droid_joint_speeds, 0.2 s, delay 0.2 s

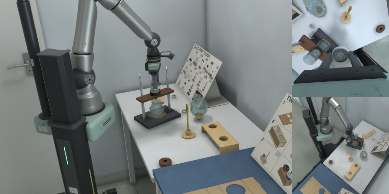R joints 22 10 -27 132 7 39 21, 282 -256 267, 0 0 -100, -97 -26 0, 55. Torso joints 550. Base. Camera -1237 -926 954, 82 40 -41, 40 -91 -9

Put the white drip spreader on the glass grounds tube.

[-0.33, 0.23, 0.19, -0.35, 0.06, 0.12, 0.50, 0.62, 0.000, 0.000, 0.000, 0.00]
